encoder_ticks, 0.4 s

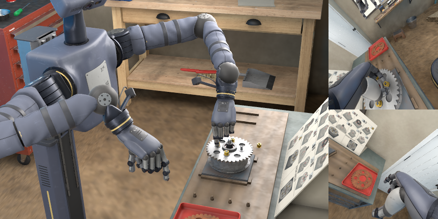R joints 119 81 -101 127 77 -76 48, 459 -322 1102, 0 0 -100, 100 0 0, 56, tips 15 -1 125, 15 95 126, 6 44 74, -10 40 65, -22 39 59. L joints 98 42 -106 102 111 -45 -28, 507 78 973, -1 1 -100, -21 98 1, 9, tips 15 -31 124, 15 -64 126, 6 -45 63, -10 -42 56, -22 -42 51. Torso joints 698. Base. Camera 939 -1208 1826, -38 79 -48, 91 42 -4
3406,2967,898,3494,2928,1184,2595,56,15,-1,125,15,95,126,6,44,74,-10,40,65,-22,39,59,3167,2525,840,3207,3306,1540,1734,9,15,-31,124,15,-64,126,6,-45,63,-10,-42,56,-22,-42,51,698,0,0,2048

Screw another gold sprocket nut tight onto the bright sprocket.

3407,2966,898,3494,2929,1184,2595,56,15,-1,125,15,96,126,6,44,73,-10,40,66,-21,38,59,3255,2526,735,3338,2925,1614,2392,9,15,-30,124,15,-65,126,7,-44,69,-10,-40,62,-21,-39,58,697,0,0,2048
